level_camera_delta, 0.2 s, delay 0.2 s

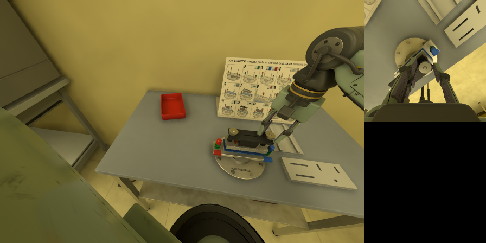R 291 316 262, -1 100 0, 62 0 -78, 38. Base. Head 33 45. Camera 1329, 0 71 71, 100 0 0

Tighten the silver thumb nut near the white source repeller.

R500500500501420500500 B500500500 E499500
